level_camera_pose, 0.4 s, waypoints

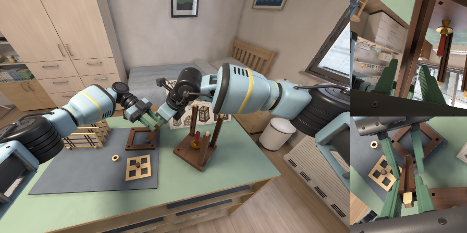R -52 347 369, -43 87 23, 50 2 86, 22. L -82 387 388, 75 48 -45, 51 2 86, 36. Base. Camera 607, 0 66 75, 100 0 0
R487587342457587523550502586022 L480597347575548455551502586036 B500500500

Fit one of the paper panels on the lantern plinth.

R488587342458588522555505583000 L473593350574550455550503586036
